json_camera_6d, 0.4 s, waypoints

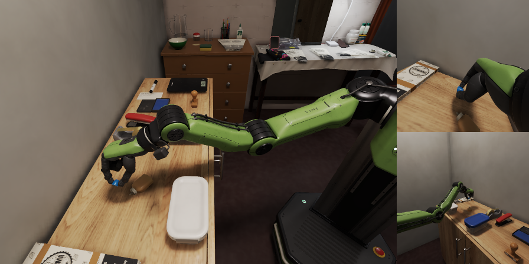R -217 126 524, -29 87 41, -96 -27 -9, 5, tips 16 31 124, 16 57 125, 7 44 68, -10 41 61. Camera 1327, -3 -77 -64
{"arm": {"position": [-0.217, 0.126, 0.524], "rotation": [-0.034, 0.419, -0.907, -0.957, -0.275, -0.091], "gripper": 0.005, "thumb": [0.016, 0.031, 0.124], "index": [0.016, 0.057, 0.125], "middle": [0.007, 0.044, 0.068], "ring": [-0.010, 0.041, 0.061]}}

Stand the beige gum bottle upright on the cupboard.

{"arm": {"position": [-0.203, 0.074, 0.587], "rotation": [0.160, 0.773, -0.614, -0.934, -0.084, -0.348], "gripper": 0.000, "thumb": [0.016, 0.035, 0.123], "index": [0.016, 0.053, 0.124], "middle": [0.007, 0.044, 0.069], "ring": [-0.010, 0.041, 0.061]}}
